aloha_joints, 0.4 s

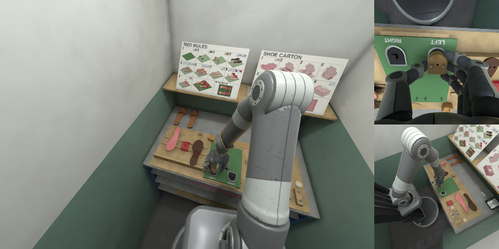R joints 1 36 8 130 -17 18 -67, 450 55 873, -1 2 -100, 16 99 2, 40, tips 0 -31 176, 30 26 178, 0 32 179, -30 22 177. Torso joints 842. Base. Camera 18 169 1711, 67 10 -73, 15 -99 0
[0.015, 0.627, 0.147, 2.260, -0.301, 0.321, -1.173, 0.26, 0.000, -0.031, 0.176, 0.030, 0.026, 0.178, 0.000, 0.032, 0.179, -0.030, 0.022, 0.177, 0.842, 0.000, 0.000, 0.000]

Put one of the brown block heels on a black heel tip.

[0.008, 0.653, 0.138, 2.255, -0.305, 0.296, -1.167, 0.16, 0.000, -0.022, 0.173, 0.030, 0.021, 0.177, 0.000, 0.021, 0.176, -0.030, 0.023, 0.177, 0.842, 0.000, 0.000, 0.000]
